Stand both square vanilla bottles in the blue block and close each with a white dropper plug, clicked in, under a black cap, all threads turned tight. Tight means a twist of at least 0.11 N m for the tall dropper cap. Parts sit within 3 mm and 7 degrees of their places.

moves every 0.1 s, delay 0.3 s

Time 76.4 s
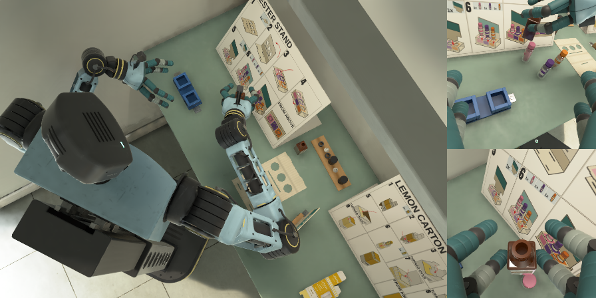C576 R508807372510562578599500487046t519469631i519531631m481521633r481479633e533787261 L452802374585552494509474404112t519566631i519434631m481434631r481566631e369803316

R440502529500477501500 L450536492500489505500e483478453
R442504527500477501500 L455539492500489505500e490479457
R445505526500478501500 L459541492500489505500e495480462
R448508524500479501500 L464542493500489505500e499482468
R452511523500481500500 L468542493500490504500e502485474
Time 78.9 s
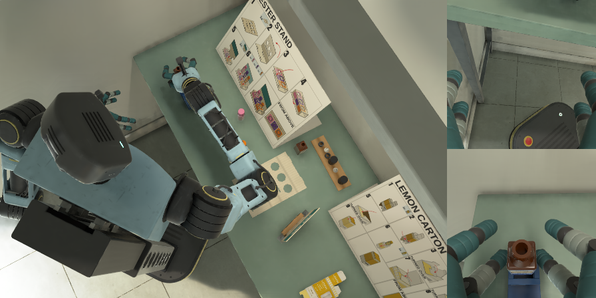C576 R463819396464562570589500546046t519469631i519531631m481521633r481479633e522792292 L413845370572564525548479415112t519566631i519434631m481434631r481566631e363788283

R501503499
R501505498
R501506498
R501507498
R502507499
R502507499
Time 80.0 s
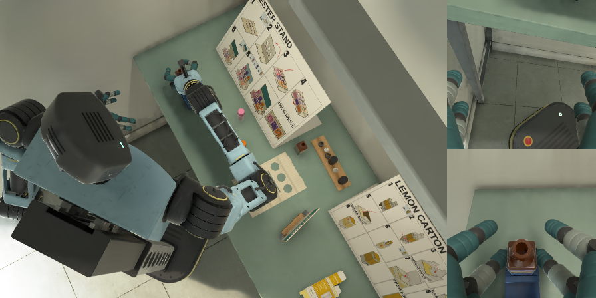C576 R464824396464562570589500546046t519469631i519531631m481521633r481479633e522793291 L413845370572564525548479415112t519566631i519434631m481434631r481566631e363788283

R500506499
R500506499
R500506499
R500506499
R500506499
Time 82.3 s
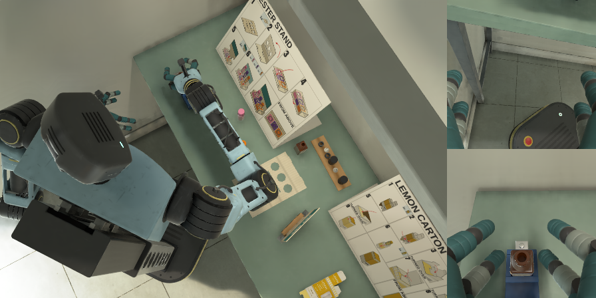C576 R464817396463562570588500547048t519468631i519532631m481530633r481470632e523791293 L413845369572564525548479415112t519566631i519434631m481434631r481566631e363788283

R503438497
R507438495
R512438492
R519440488
R526443484499500499500r500501500
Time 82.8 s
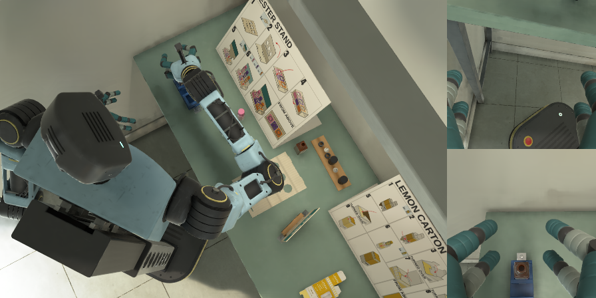C576 R464795396463562570588500547047t519469631i519532631m481531631r481468632e526787298 L413845370572564525548479415112t519566631i519434631m481434631r481566631e363788283

R534448480
R541454476499501499500
R548462471e531481479
R553470468499501499500
R558479466498500499500
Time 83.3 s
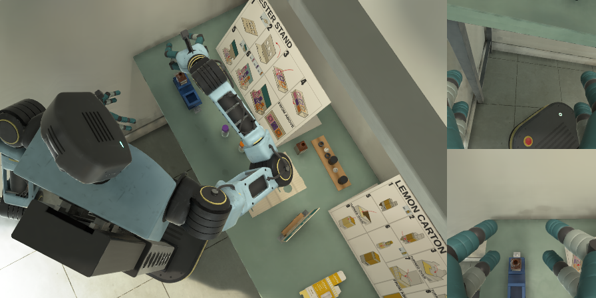C576 R472772391464562570589500546046t519469631i519532631m481531631r481469632e532779302 L413845370572564525548479415112t519566631i519434631m481434631r481566631e363788283

R561487464
R563493463498500499500
R563496463
R563498463498501499500
R564499463e509488440
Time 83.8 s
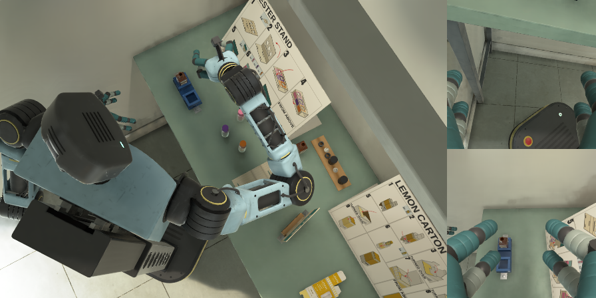C576 R496760376465563569589500546046t519469631i519532631m481531631r481469632e546772284 L413845369572564525548479415112t519566631i519434631m481434631r481566631e363788283

R564500463498501499500e502492446
R564501463498500499500e496498454
R562504464498500498500e491504464
R561508465e488509472
R558514466498501498500
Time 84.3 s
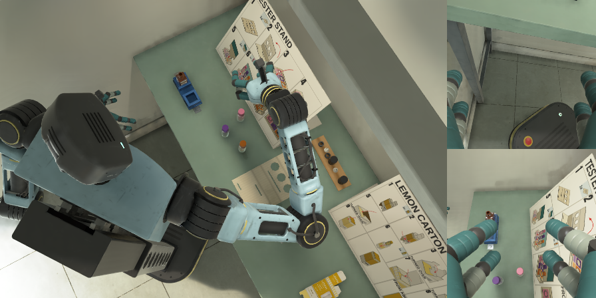C576 R521759361466565568589500545046t519469631i519532631m481531631r481469632e548769261 L413845369572564525548479415112t519566631i519434631m481434631r481566631e363788283

R555521468
R550528471498501499500
R545535474498501499500
R538541478
R531545482498501499500
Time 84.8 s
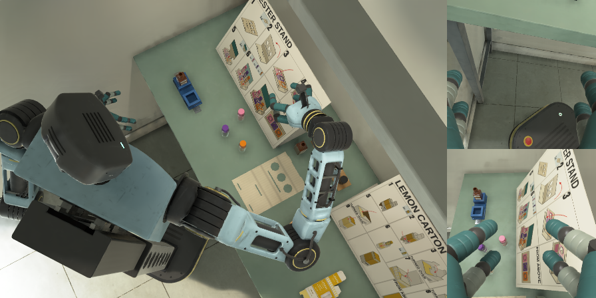C576 R544764346467566567589500545046t519469631i519532631m481531631r481469632e542774251 L413845369572564525548479415112t519566631i519434631m481434631r481566631e363788283

R524548486
R519550489
R513550492
R509549494
R505548496
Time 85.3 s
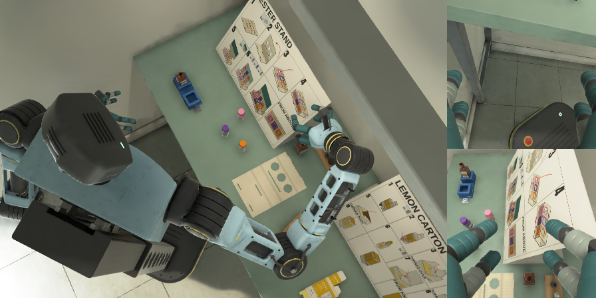C576 R558781338467567566590500544046t519469631i519532631m481531631r481469632e535780247 L413845369572564525548479415112t519566631i519434631m481434631r481566631e363788283

R502547497
R500546499
R500545499
R499544500
R499541500
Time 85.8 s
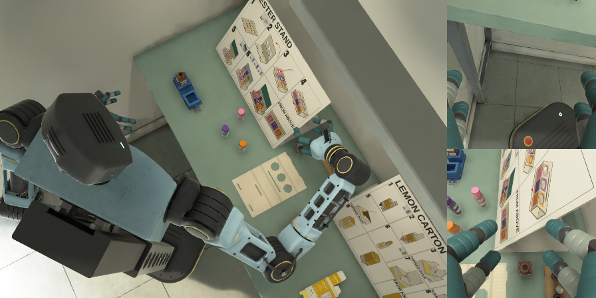C576 R561801336467568566590500544046t519469631i519532631m481531631r481469632e529785245 L413845369572564525548479415112t519566631i519434631m481434631r481566631e363788283

R499534500
R499526499
R499516499
hold
hold
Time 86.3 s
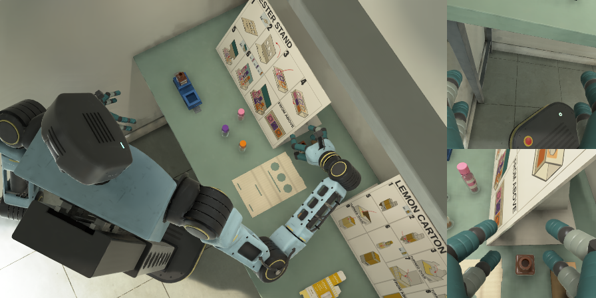C576 R562817336467568566590500544046t519469631i519532631m481531631r481469632e525788246 L413845369572564525548479415112t519566631i519434631m481434631r481566631e363788283

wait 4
R499499501
hold
hold
hold
R500503500
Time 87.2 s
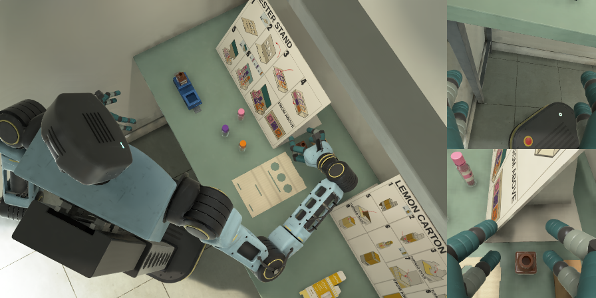C576 R561820336468568566590500544046t519469631i519532631m481531631r481469632e525788246 L413845369572564525548479415112t519566631i519434631m481434631r481566631e363788283

R501508500
R502514501
R503517501
R502519501
R501518500
R500517500
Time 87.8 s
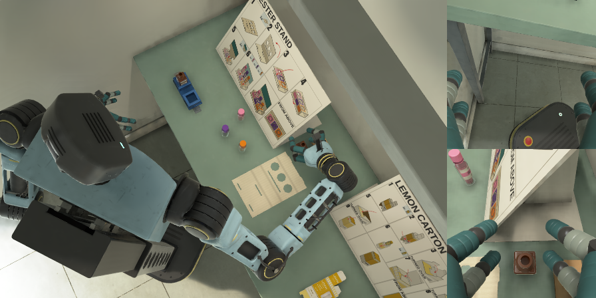C576 R562823336468568566590500544046t519469631i519532631m481531631r481469632e525789247 L413845369572564525548479415112t519566631i519434631m481434631r481566631e363788283

R500515499499500499500
R499512500
R499510500
R499506500
hold
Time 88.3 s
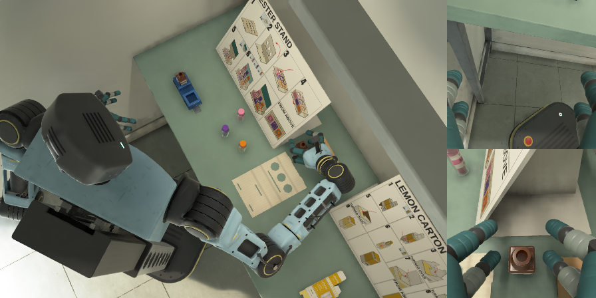C576 R563830336468568566590500544046t519469631i519532631m481531631r481469632e524790248 L413845369572564525548479415112t519566631i519434631m481434631r481566631e363788283

hold
hold
Rm500492500r500508500
Rm500489500r500512500
Rm500489500r500512500
Rm500489500r500512499
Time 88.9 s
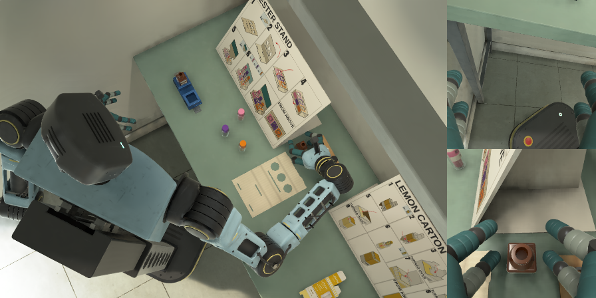C576 R563833336468569565590500544046t519469631i519532631m481531631r481469632e524790249 L413845369572564525548479415112t519566631i519434631m481434631r481566631e363788283

Rm500489499r500513498
Rm500488499r500513498
Rm500487498
Rm500486497
hold
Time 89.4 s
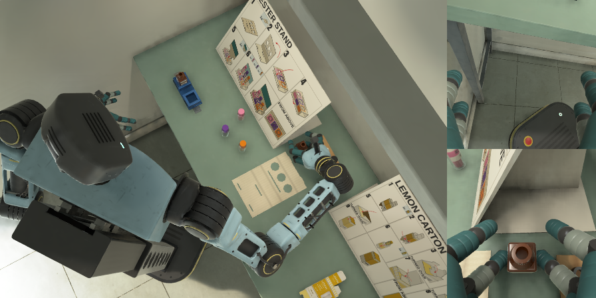C576 R563832336468569565590500544046t519469631i519532631m481521633r481480633e524790249 L413845369572564525548479415112t519566631i519434631m481434631r481566631e363788283

hold
R499492500
R499482500
R499468500
R499457500
R499448500
R499443500
R499440500
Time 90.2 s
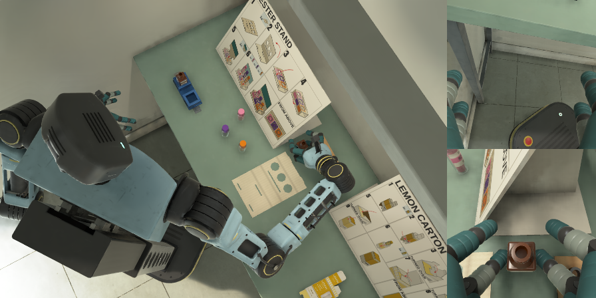C576 R563826336468569565590500544046t519469631i519532631m481521634r481479634e525789247 L413845369572564525548479415112t519566631i519434631m481434631r481566631e363788283

R497439501
R494439502
R491439504
R486440506
R480442508
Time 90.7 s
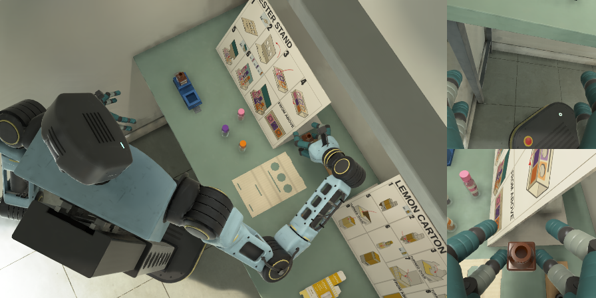C576 R563803336469569565590500544046t519469631i519532631m481520634r481479634e530784246 L413845369572564525548479415112t519566631i519434631m481434631r481566631e363788283

R472444512
R464449515500499501500
R455455518
R449462521501498501500
R443471524
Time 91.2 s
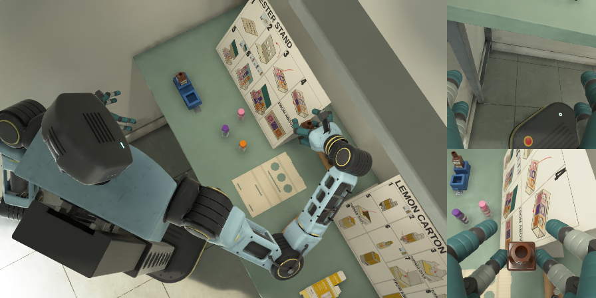C576 R557782339469569565590500544046t519469631i519532631m481520634r481479634e536780248 L413845369572564525548479415112t519566631i519434631m481434631r481566631e363788283

R439478526
R436486527
R434492528501499500500
R433496528
R432498528501498501500
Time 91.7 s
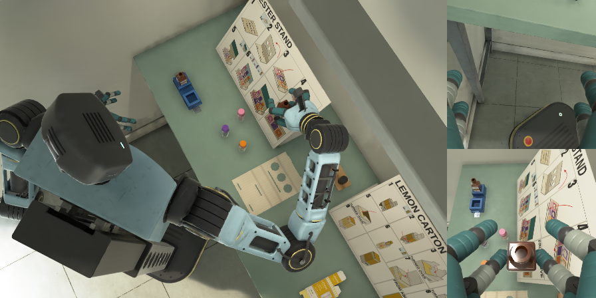C576 R535767350467569565589500545046t519469631i519532631m481520634r481479634e544774255 L413845369572564525548479415112t519566631i519434631m481434631r481566631e363788283

R433500528
R433503528
R435507528
R437512527
R441519525501499500500
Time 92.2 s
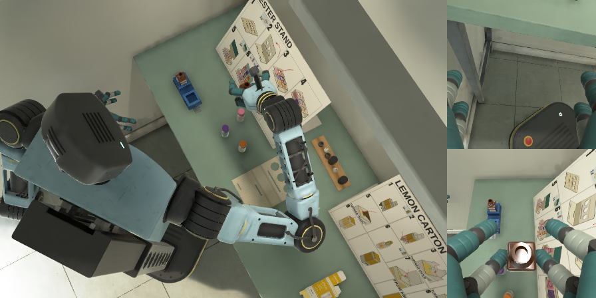C576 R509765362467569564589500546046t519469631i519532631m481520634r481479634e548771270 L413845369572564525548479415112t519566631i519434631m481434631r481566631e363788283

R445525522501498500500
R452532519
R458538516
R466543513
R472546510
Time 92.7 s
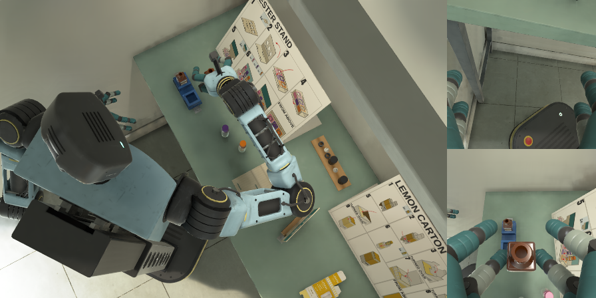C576 R488771373466569564588500547046t519469631i519532631m481520634r481479634e542776286 L413845370572564525548479415112t519566631i519434631m481434631r481566631e363788283

R478548507
R483549505
R489549503
R492548502
R495547500
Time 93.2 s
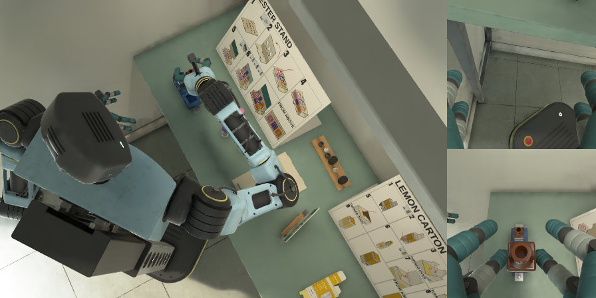C576 R475788379465568564588500548046t519469631i519532631m481520634r481479634e534784289 L413845370572564525548479415112t519566631i519434631m481434631r481566631e363788283

R497546500
R498545499
R499542499
R500534498
R500525498
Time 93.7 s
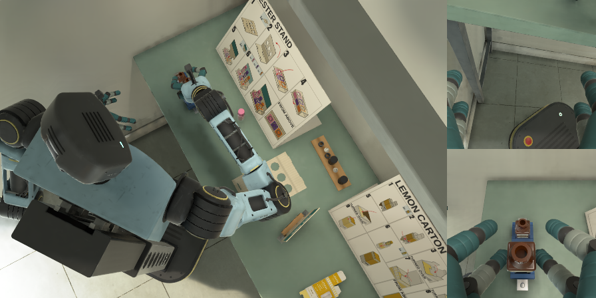C576 R471807381465568564588500548046t519469631i519532631m481520634r481479634e530789283 L413845369572564525548479415112t519566631i519434631m481434631r481566631e363788283

R500515498
R500507499500500500500
hold
hold
R500500499
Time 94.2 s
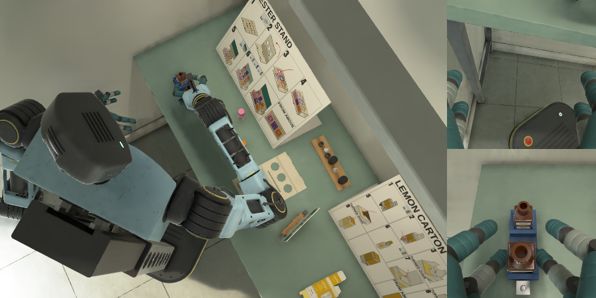C576 R471820380465568564588500548046t519469631i519532631m481520634r481479634e528792279 L413845369572564525548479415112t519566631i519434631m481434631r481566631e363788283

hold
R500501499
R501502499
R501504500
R502505500500501500500e502499500
R502506500
R501506499
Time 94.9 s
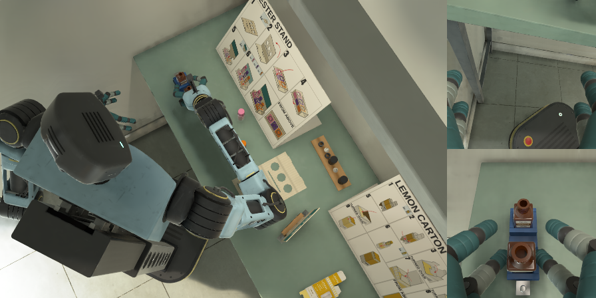C576 R472822381465568564588500548046t519469631i519532631m481520634r481479634e527792278 L413845369572564525548479415112t519566631i519434631m481434631r481566631e363788283

R500506499
R500506499
R500506499
R500506499
R499506499
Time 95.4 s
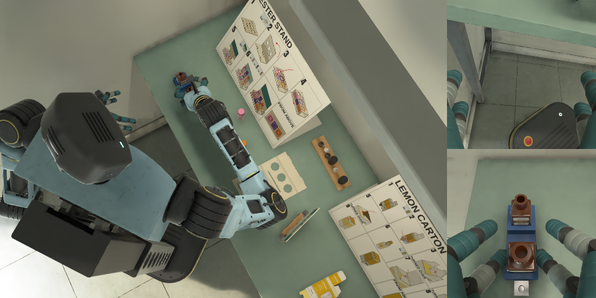C576 R472824381465568565588500547046t519469631i519532631m481520634r481479634e528792278 L413845369572564525548479415112t519566631i519434631m481434631r481566631e363788283

R499506499
R500506499
R500506499
R500506499
R500506499
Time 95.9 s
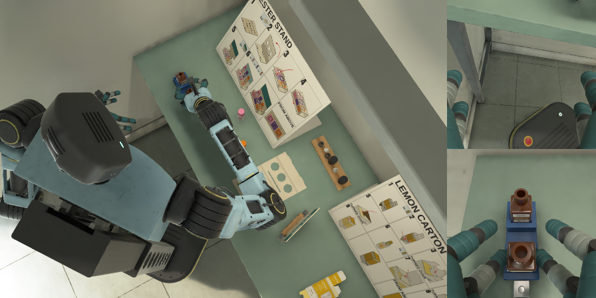C576 R472827381465568564588500547046t519469631i519532631m481520634r481479634e527792278 L413845369572564525548479415112t519566631i519434631m481434631r481566631e363788283

R500507499
R500507499
R500505499
R500503499
hold
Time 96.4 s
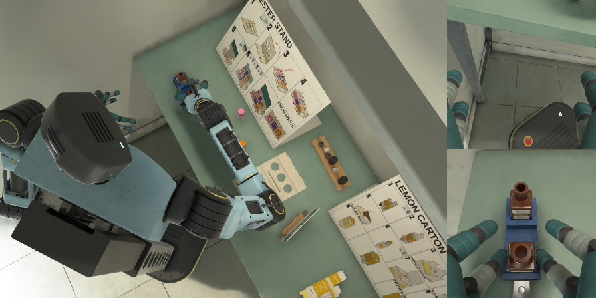C576 R472829381465568564588500547046t519469631i519532631m481520634r481479634e527793277 L413845369572564525548479415112t519566631i519434631m481434631r481566631e363788283

hold
R500500500
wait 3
R500500499
hold
Rm500491498r500508498
Rm500498500r500502500
Rt500498500i500502500m500502500r500498500
Rm500503500r500497500
Rt500502500i500498500
Rt500504500i500496500
R500497500m500507498r500493498
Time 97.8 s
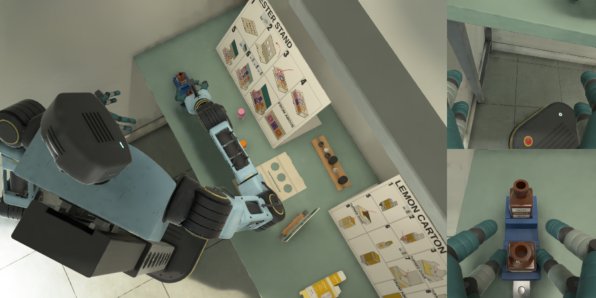C576 R472830380465568564588500547048t519468631i519532631m481522634r481477634e526793277 L413845369572564525548479415112t519566631i519434631m481434631r481566631e363788283

R500490499
R500480499m500505498r500496498
R499470499m500501499
R499462500r500501499
R499454500
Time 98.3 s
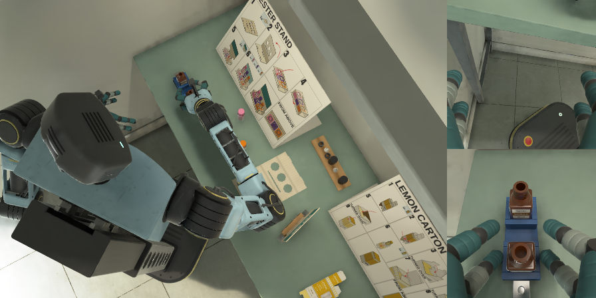C576 R472828380465568564588500547041t519471631i519529631m481529632r481471632e527792277 L413845369572564525548479415112t519566631i519434631m481434631r481566631e363788283

R500447500
R500443499
R500441499e508489521
R501440499e508487524
R503439498e508485525
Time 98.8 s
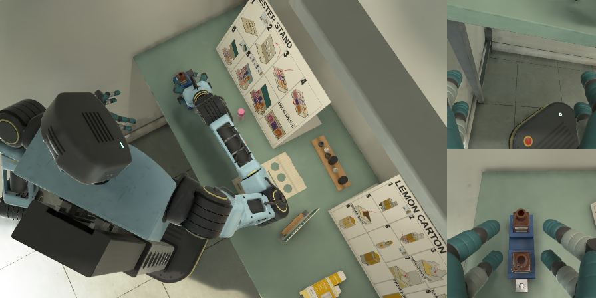C576 R472809381465568565588500547041t519471631i519529631m481529632r481472631e529790281 L413845369572564525548479415112t519566631i519434631m481434631r481566631e363788283

R506439497e508484525
R510439495500501500500e509483524
R515440493501501500500
R522441491501502501500
R531445488501503501500
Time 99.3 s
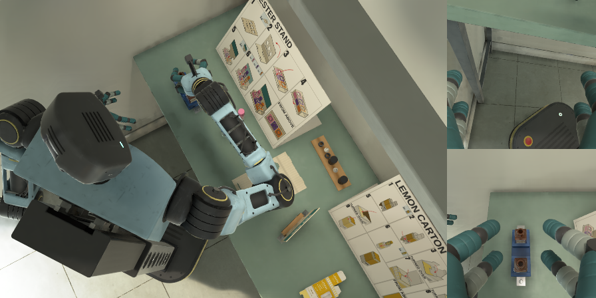C576 R474785380466568565588500547041t519471631i519529631m481529632r481472631e533785291 L413845370572564525548479415112t519566631i519434631m481434631r481566631e363788283

R540452484501504501500
R549462480502504501500
R557473477502505501500
R563485475502505501500
R566493475502506500500
